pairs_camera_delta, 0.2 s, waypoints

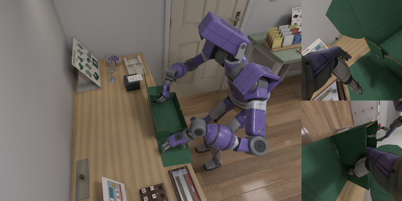R 52 -1 1389, -68 55 48, 26 79 -55, 0, tips 15 42 124, 20 55 125, 3 51 125, -12 47 120. L 129 263 1066, 0 69 72, 100 -6 6, 96, tips 15 12 123, 21 -106 124, 4 -106 125, -13 -106 122. Base. Camera 1820, -2 -70 -71

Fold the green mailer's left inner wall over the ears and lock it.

R: position x=+1 y=+3 z=+2 rotation rx=+0.0 ry=-0.2 rz=-0.1 thumb thumb_x=-1 thumb_y=+32 thumb_z=-17 index index_x=+0 index_y=-21 index_z=-11 middle middle_x=+1 middle_y=-7 middle_z=-3 ring ring_x=+0 ring_y=-2 ring_z=-1 | L: position x=-22 y=+18 z=+11 rotation rx=+0.0 ry=+0.8 rz=-5.0 thumb thumb_x=+0 thumb_y=+0 thumb_z=+0 index index_x=+0 index_y=-1 index_z=+0 middle middle_x=+0 middle_y=+0 middle_z=+0 ring ring_x=+0 ring_y=+1 ring_z=+0 | base forward=+0 left=+0 turn_left=+0.0
